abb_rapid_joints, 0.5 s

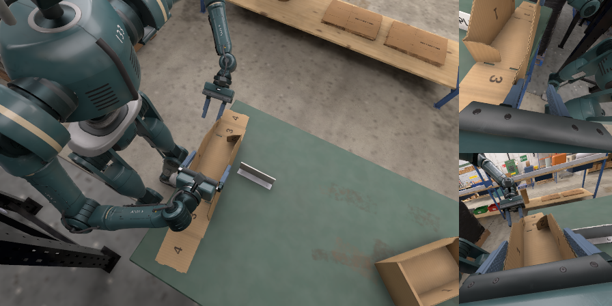R joints 10 17 -16 108 -95 79 -62, 386 -17 104, -1 95 -32, 100 1 0, 110. L joints 48 81 -91 121 -49 31 -93, 289 184 28, 5 -81 -58, -100 -6 0, 46. Torso joints 466. Base. Camera 529 -293 795, -13 43 -89, 91 40 6
T_ROB_R: MoveAbsJ [10.2,16.7,-16.0,108.4,-95.1,78.9,-61.6], vmax, fine, tool0;
T_ROB_R: g_MoveTo 110.0;
T_ROB_L: MoveAbsJ [48.1,80.5,-91.1,120.8,-48.9,31.0,-93.2], vmax, fine, tool0;
T_ROB_L: g_MoveTo 46.1;
Set_torso [466.5];
Set_base [0.0,0.0,0.0];

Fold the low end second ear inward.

T_ROB_R: MoveAbsJ [9.5,16.7,-15.6,108.2,-94.7,78.7,-62.5], vmax, fine, tool0;
T_ROB_L: MoveAbsJ [57.3,67.9,-97.3,119.0,-60.6,25.4,-75.1], vmax, fine, tool0;
T_ROB_L: g_MoveTo 46.2;
Set_torso [465.6];
Set_base [-0.1,0.0,0.0];
